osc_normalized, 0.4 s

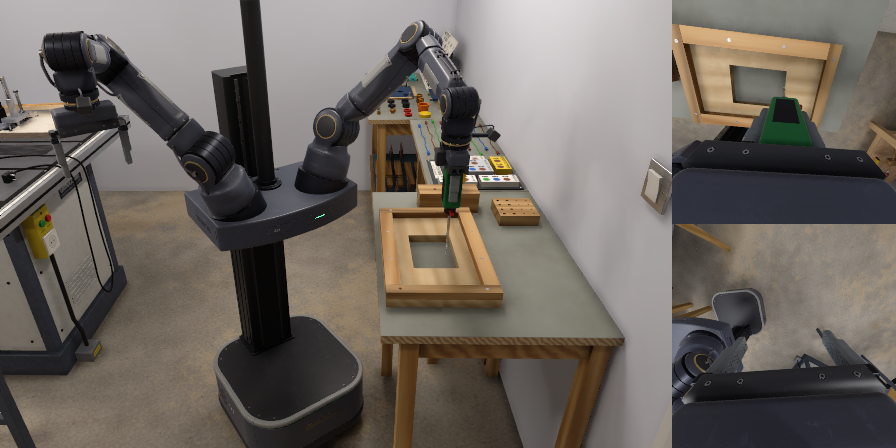R 206 -484 401, 0 0 -100, 0 -100 0, 110. L 506 240 245, 0 1 -100, 82 -57 -1, 42. Base. Camera 1305 -619 810, -73 47 -49, 56 83 -2

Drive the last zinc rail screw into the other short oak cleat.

[-0.001, -0.003, -0.001, 0.000, 0.000, 0.000, -1.00, 0.090, -0.590, 0.004, 0.000, 0.000, 0.000, 0.42, 0.000, 0.000, 0.000]
